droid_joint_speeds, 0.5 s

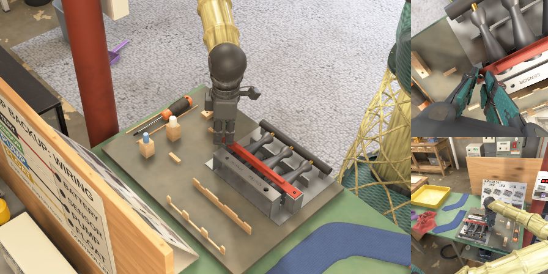R joints 120 72 51 118 93 77 -78, 622 -418 98, 0 0 -100, 86 52 0, 17. Torso joints 613. Camera 1481 71 1108, -59 -37 -72, -54 84 1

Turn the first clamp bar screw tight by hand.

[-0.03, -0.01, 0.04, -0.01, 0.00, 0.01, -0.73, 1.00, -0.002]
